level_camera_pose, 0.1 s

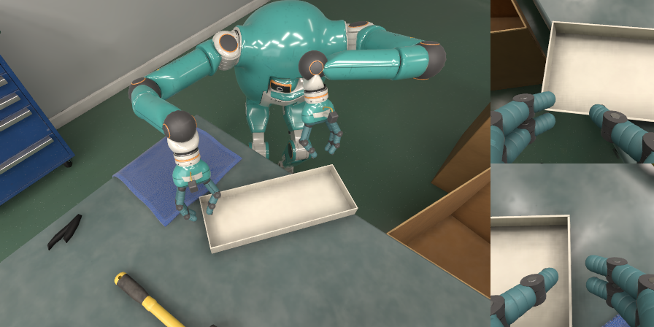R -120 689 362, 13 89 -44, -95 -1 -30, 25, tips 0 -22 145, 12 20 146, -12 21 146. L 212 650 535, 20 88 -43, -94 5 -33, 32, tips 0 25 146, 12 -24 146, -12 -24 147. Camera 773, -1 80 60, 100 1 0
R470672341513589456405499470025t500500500i500500500m500500500 L553663384520588457406505467032t500500500i500500500m500500500

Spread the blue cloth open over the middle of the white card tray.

R465671341513589455406496466032t500497500i500503500m500503500 L542660390522588458406508466032
